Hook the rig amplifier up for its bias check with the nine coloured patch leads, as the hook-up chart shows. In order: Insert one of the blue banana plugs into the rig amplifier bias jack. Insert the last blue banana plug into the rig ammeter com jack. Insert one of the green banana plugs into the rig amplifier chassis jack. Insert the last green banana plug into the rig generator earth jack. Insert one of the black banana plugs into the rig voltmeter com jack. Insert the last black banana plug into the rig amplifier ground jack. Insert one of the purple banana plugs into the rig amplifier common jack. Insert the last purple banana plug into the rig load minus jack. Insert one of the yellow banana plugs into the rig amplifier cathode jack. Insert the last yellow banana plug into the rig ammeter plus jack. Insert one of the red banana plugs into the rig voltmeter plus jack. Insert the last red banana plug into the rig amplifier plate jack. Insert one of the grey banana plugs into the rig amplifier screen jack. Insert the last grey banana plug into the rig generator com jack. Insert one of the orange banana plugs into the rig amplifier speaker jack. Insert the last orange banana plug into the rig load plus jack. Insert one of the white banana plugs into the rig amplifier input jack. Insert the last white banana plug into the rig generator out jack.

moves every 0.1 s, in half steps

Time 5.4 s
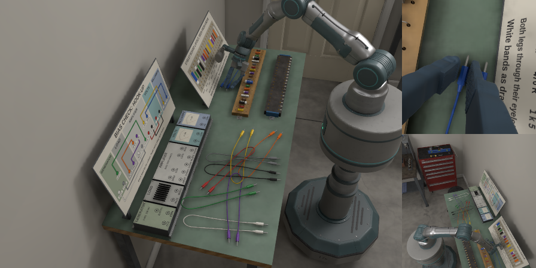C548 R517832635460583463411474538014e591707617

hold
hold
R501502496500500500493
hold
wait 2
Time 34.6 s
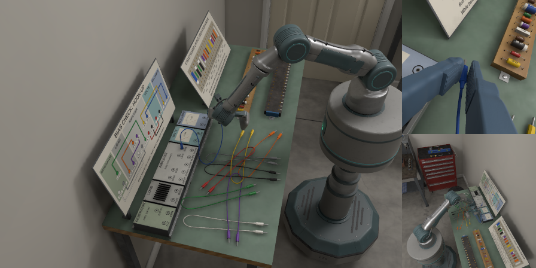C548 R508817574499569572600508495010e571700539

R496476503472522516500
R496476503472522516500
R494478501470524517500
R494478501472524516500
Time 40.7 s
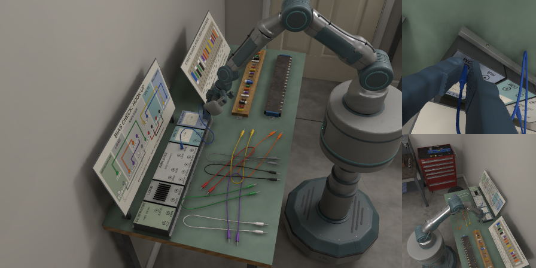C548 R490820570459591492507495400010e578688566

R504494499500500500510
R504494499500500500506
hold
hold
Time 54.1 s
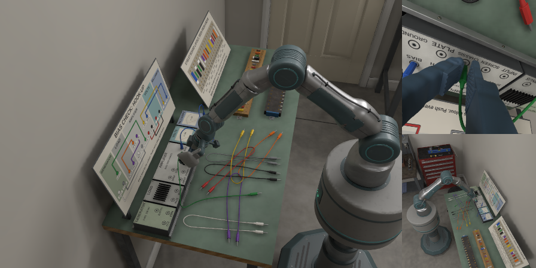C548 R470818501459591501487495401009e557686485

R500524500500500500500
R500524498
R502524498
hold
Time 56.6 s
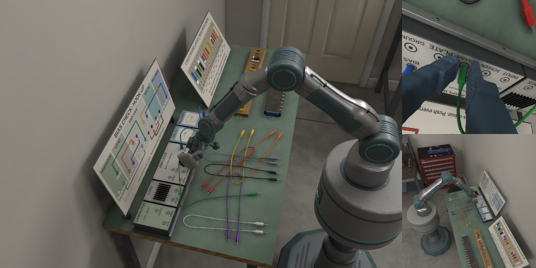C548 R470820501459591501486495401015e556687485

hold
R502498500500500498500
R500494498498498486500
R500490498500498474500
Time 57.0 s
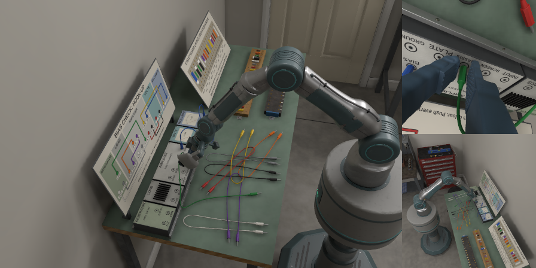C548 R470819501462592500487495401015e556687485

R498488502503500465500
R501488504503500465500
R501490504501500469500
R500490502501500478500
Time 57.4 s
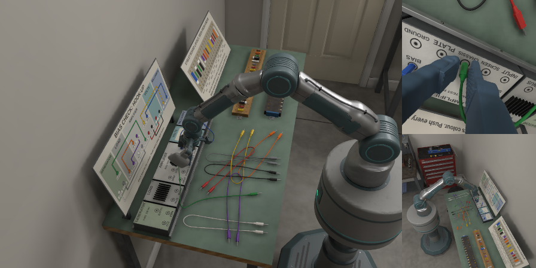C548 R469817501484599501487499401015e552693484

R502494502500500488500
hold
hold
R502498500500500500484
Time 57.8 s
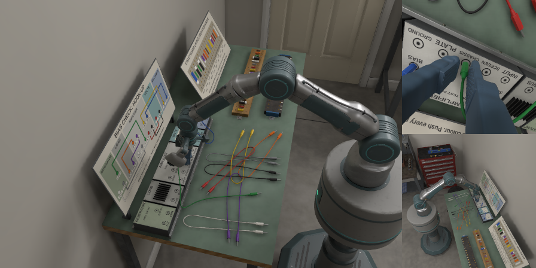C548 R469817501489599501487500401015e551694484

hold
hold
hold
hold
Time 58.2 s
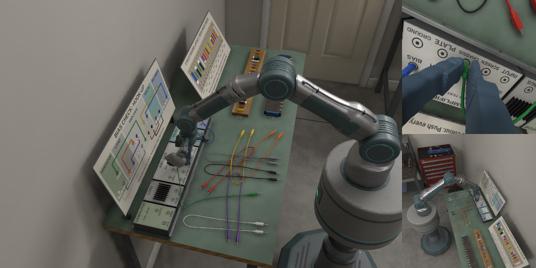C548 R469817501490599501487500401009e550695484

hold
hold
R504500501503500504500
R504506501503500506500
R504514501501500506500
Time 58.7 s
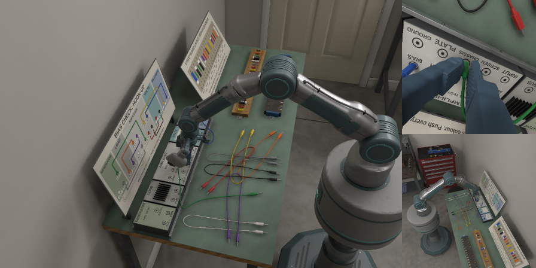C548 R469817501487599502487500401009e551694483

R504522501
R504524501501500504500
R504522501501500504500
R506516501501500506500
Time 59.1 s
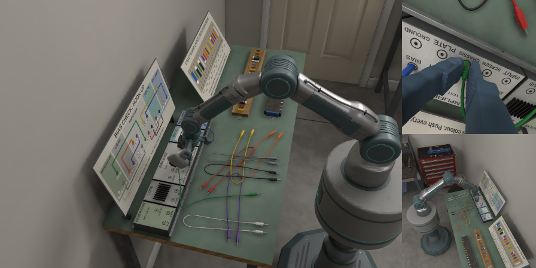C548 R469818501483598502487500401010e551693484

R508514501501500504500
R506506499500500500500
R506498499499500494500
R506496499499500492500
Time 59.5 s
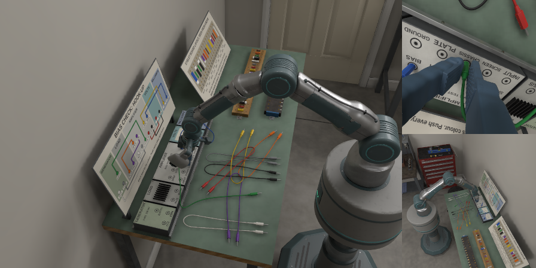C548 R469818501482598502487500401010e552693484

hold
hold
hold
R506496501502500500510
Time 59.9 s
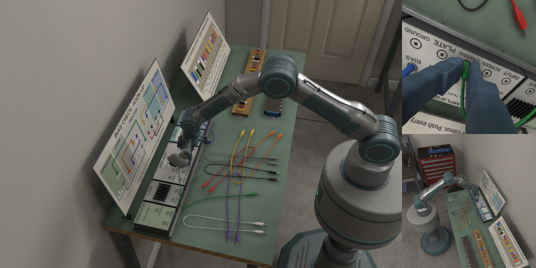C548 R469818501484599502487500401010e551693484

R504496501502500500505
hold
hold
R506486499
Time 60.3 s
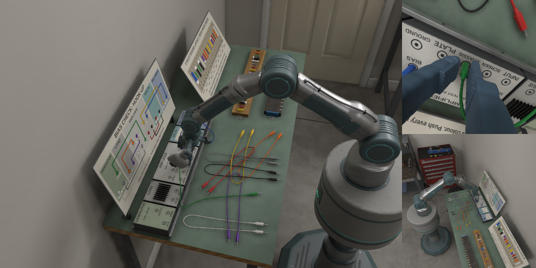C548 R470818501484599502487500401015e552693484

R510466498
R519440495
R529416493500500498500
R543404489499498492509
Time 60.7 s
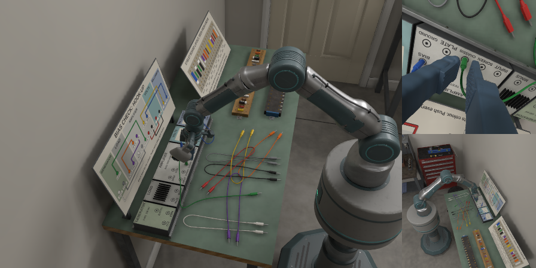C548 R474806500485599502487500401015e557685482

R555402488498496484500
R570422479496494476500
R584454469495492468500
R589486458494490462500
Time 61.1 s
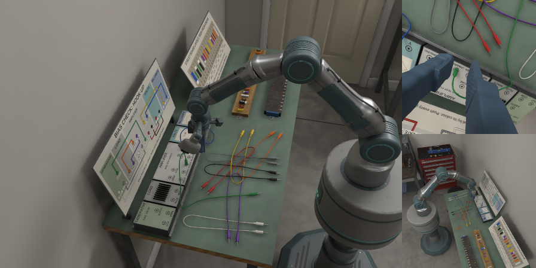C548 R488793495501600500492500400024e565675479

R584506457494490460500
R580518457494490460500
R578524458494490460500
R576524458494488460500
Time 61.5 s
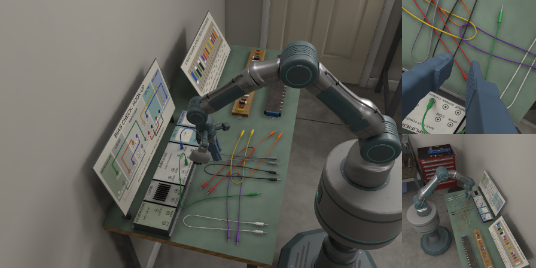C548 R503796487527596497499497400024e563677477

R573522460494488460500
R571520461494490460500
R569522461496490460500
R567522463496490460500
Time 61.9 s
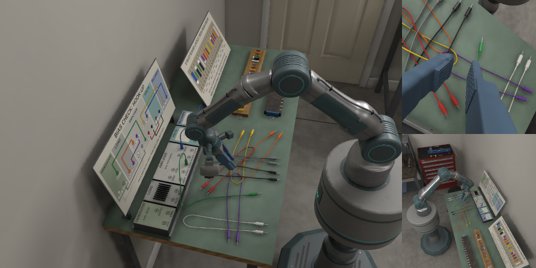C548 R517801479552586497505494400024e557683473

R565520464496488460500
R562520466498490462508
R560524469498490462500
R554532471498490462500
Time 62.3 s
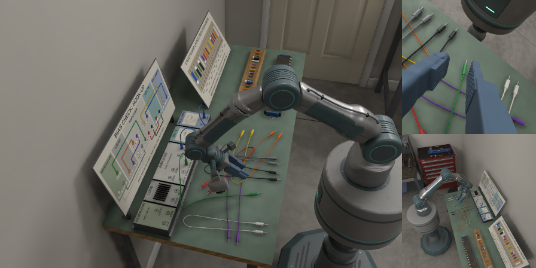C548 R529806472573569501511490401032e550692469

R549540474498490462500
R539552480498492462500
R527566490498494462500
R516572498499496468500
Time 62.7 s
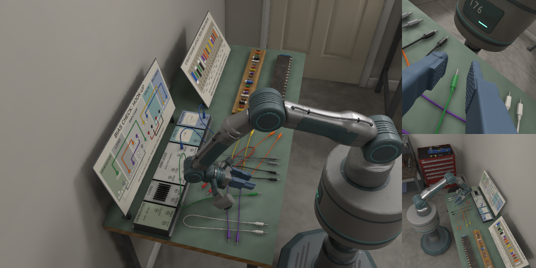C548 R536818469588547505513486402032e541710465

R510564500501498478500
R508542499500498490500
hold
R504502501500500500500
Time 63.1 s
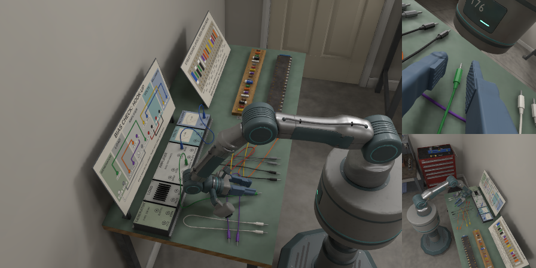C548 R537825469591540506513485402032e536724465

hold
hold
hold
hold
R506506501500500500487
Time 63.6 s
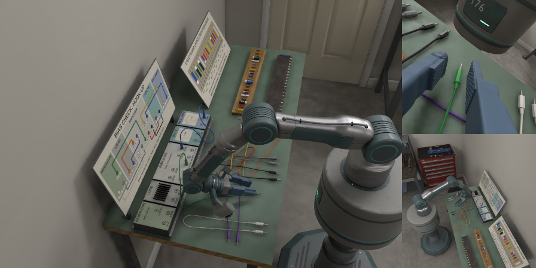C548 R537825469591540506513486402032e536724465

R512516502500500500486
R512522502
R510520502
R507514503
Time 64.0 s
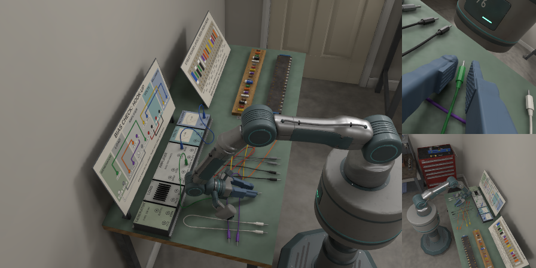C548 R538830469592540506513486402018e535726465

R505508505498500502497
R503506504
R503506504
R502506502
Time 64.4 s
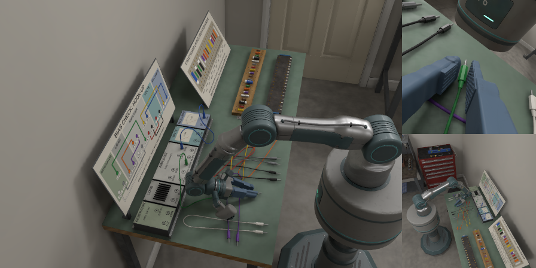C548 R539831469591541506513485402014e535727465

R502506502500500500486
hold
hold
hold
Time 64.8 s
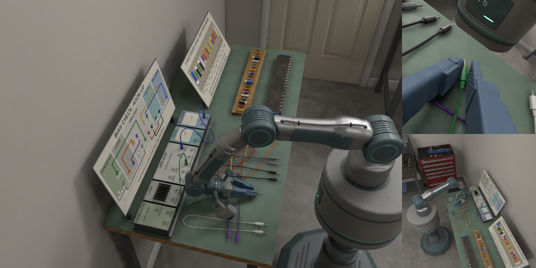C548 R539831470592540506513485402010e535728465

hold
hold
hold
hold
R498482498501500506500
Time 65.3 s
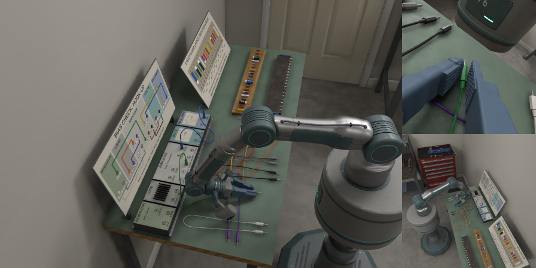C548 R539831470592540506513485402010e535728465

R493458497504500512500
R485434494507498521500
R478428491511498531500
R462436490514498536500
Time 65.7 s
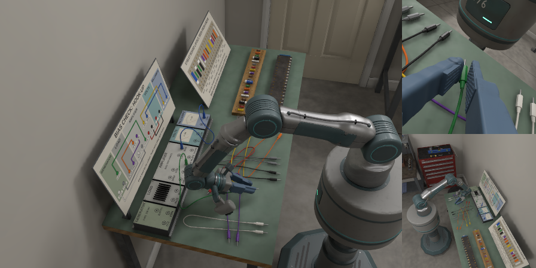C548 R535821468585551509515492401010e540712463

R451452487512500539500
R441468485510500539500
R436476481510500539500
R432480482508502539500
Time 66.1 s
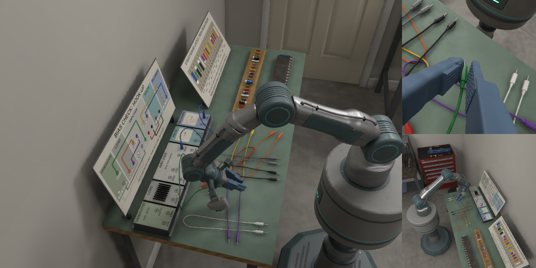C548 R524813465569571514516504401010e546699460

R431484482508502541500
R429484483506504542500
R426484481506504542500
R424484481504506542500
